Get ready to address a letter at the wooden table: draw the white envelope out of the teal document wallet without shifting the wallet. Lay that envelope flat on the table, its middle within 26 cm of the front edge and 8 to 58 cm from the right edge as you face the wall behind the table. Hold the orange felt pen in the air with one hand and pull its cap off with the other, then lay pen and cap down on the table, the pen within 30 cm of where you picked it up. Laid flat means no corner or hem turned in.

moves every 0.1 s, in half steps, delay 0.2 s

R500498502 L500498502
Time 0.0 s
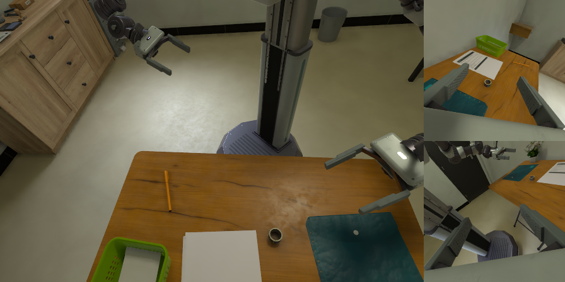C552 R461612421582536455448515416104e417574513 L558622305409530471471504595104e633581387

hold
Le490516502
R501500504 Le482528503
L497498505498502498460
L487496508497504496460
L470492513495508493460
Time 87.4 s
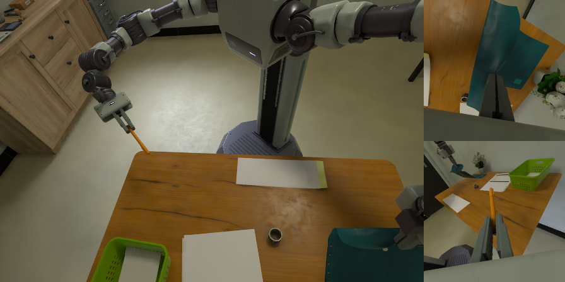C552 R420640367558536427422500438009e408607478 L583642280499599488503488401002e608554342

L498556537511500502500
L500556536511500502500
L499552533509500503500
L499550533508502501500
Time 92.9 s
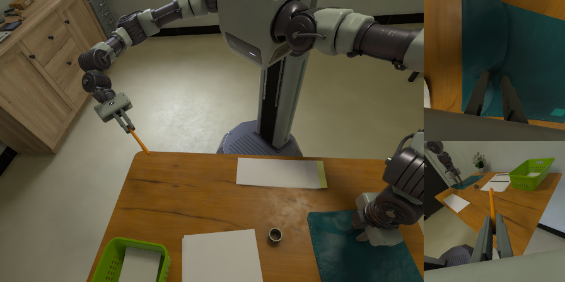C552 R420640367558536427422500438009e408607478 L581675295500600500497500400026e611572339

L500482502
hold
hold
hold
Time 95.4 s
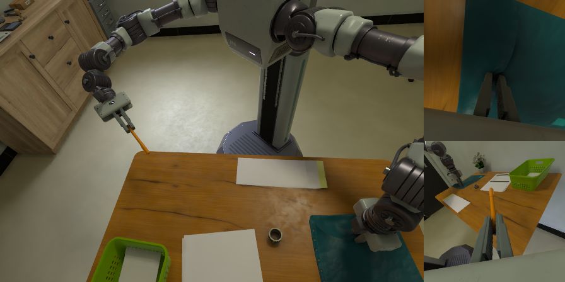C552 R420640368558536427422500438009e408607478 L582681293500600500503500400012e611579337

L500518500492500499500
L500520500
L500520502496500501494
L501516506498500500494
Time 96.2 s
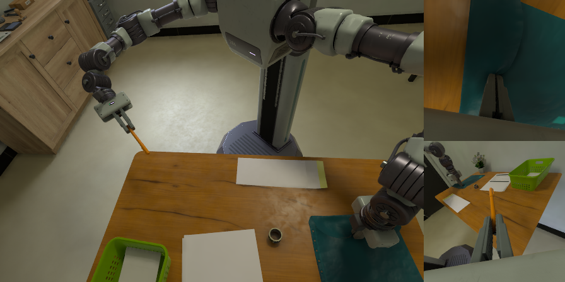C552 R420640368558536427422500438009e408607478 L582682294500600497503497400002e611576338

L501484504
L501474504502500500500
L501466504
L500464502
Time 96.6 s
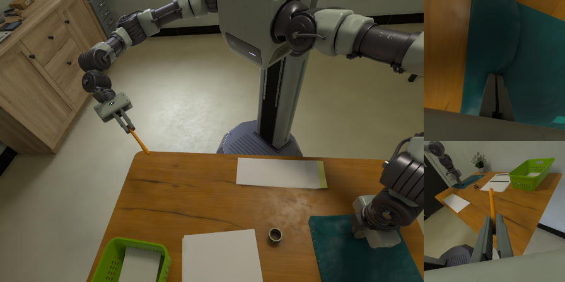C552 R420640367558536427422500438009e408607478 L582680295500600498503498400002e611575338

L500464502
L500470502502500500500
L500478502
L500488502
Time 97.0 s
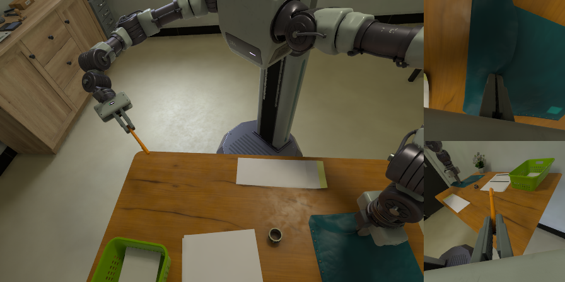C552 R420640367558536427422500438009e408607478 L582674295500600499503499400002e612571339

hold
L501498504
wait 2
L501506504
L501516504
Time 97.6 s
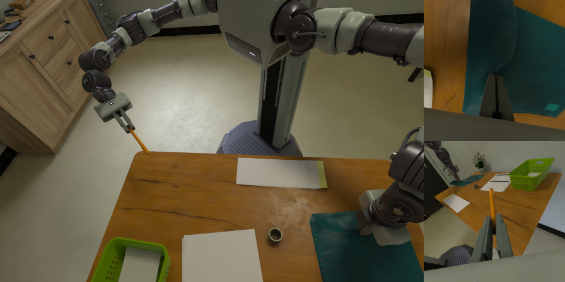C552 R420640367558536427422500438009e408607478 L582671294500600500503500400002e611570339

L501526504500502500500
L500530502
L500526502
L500520502498500500508
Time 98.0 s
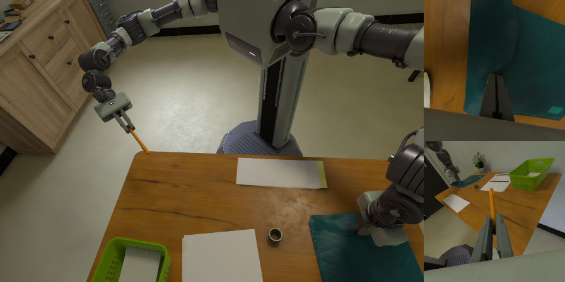C552 R420640368558536427422500438009e408607478 L582674295500600500502500400002e611572339

L500506498
L501494494500500500516
L501486492
L501482492500500500512
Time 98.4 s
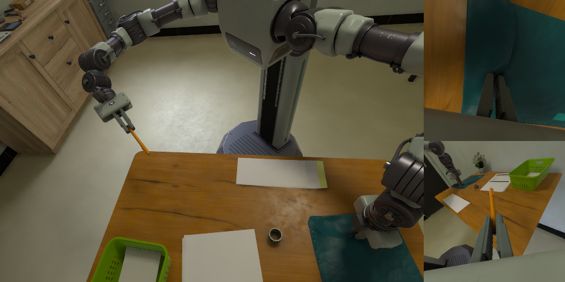C552 R420640367558536427422500438009e408607478 L581679294500600500502500400009e611575338

L501474494
L501468496500500500512
L498468500498500502500
L492468503499500506500
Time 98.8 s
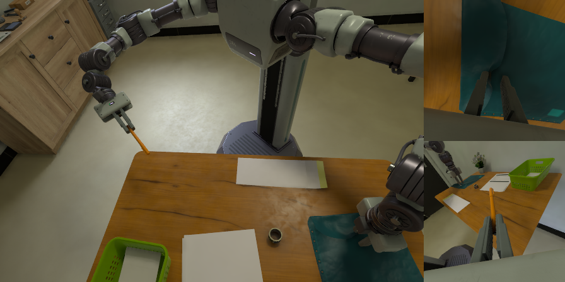C552 R420640367558536427422500438009e408607478 L581675292500600500502500400026e611575337

L480456503498504511500
L468442505498508514500
L451440510492518515500
L436452516490528514500e506470513
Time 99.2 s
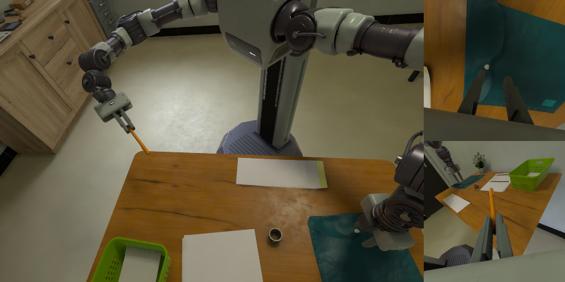C552 R420640367558536427422500438009e408607478 L579668291496600499501499400037e611571339

L430466521487534510500
L432476521487536508500
L434482519485538506500
L436482518485536506500
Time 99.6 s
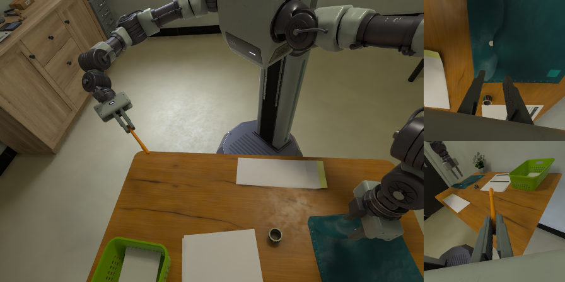C552 R420640368558536427422500438009e408607478 L569659293487599495487494401037e613564342

L436480520487536506500
L436480520487536506500
R506502499 L436480520487538506500
R515504494 L436480520485538506500
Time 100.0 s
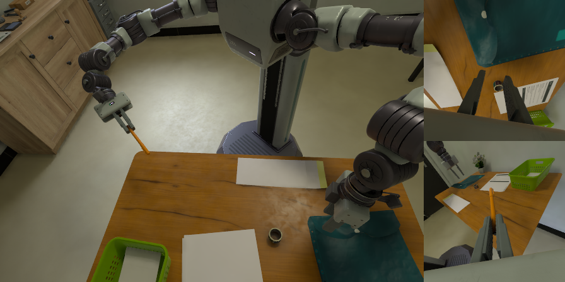C552 R420640367558536427422500438009e408607478 L554655297480597489460481410037e613564342

R530508483 L433482523487536506500
R543514475498502500500 L427482526487536506500
R556520469 L418480529487536506500
R565522463 L408478533489536508500e459496474
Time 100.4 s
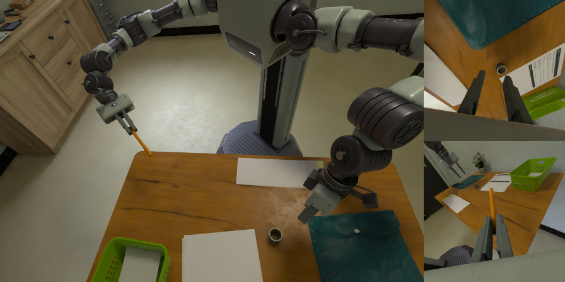C552 R423641366558536427422500437009e408608477 L540651301473595485439471426037e611566340

R567522461 L400480536491532509500e442460477
R568522459 L391482542495530509500
R565522461 L390486546499522508500
R567522461498500498500 L388488546504516510500
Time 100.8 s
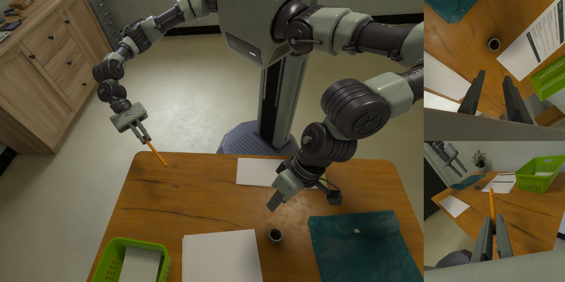C552 R436645358558535427422500438009e411615472 L522648307465593486424463446037e603565335

R559520466 L388492548507508509500
R552516471 L390494550513500508500
R536512482 L391498552517494505500
R522506488 L394500549519490505500
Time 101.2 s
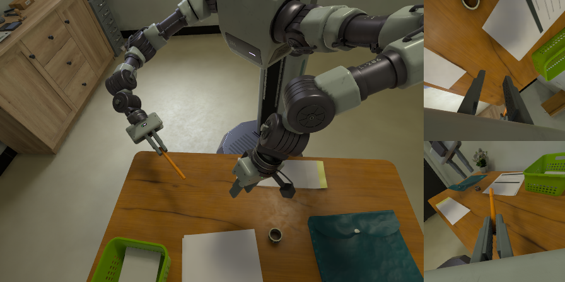C552 R449650349558534426422500438009e415621465 L499646316459591492420460455037e584554331

R510502496 L406500545517490505500
L425500536515490504500
L447498525511492502500
L468498515507496503500
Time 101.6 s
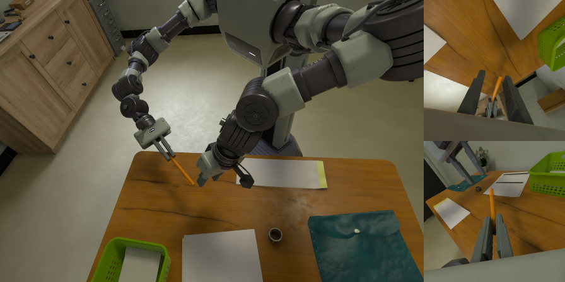C552 R454652346558534426422500438009e417623462 L478647325457590500424464446037e563550329

L485496508
hold
hold
hold
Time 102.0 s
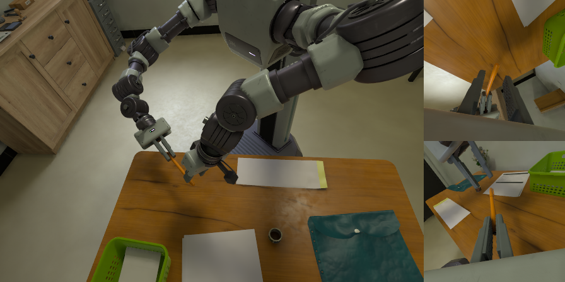C552 R454652346558534426422500438009e417623462 L470647329455589504426466442037e556550329

hold
hold
hold
R499498504
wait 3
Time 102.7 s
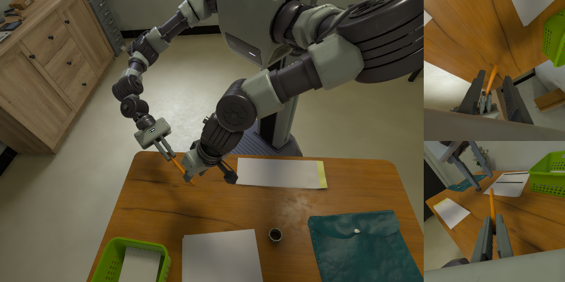C552 R454652346558534426422500438009e417623462 L470647329455589504426465442037e556550329

L496506503500500500494
L490516504
L485528504
L481534505
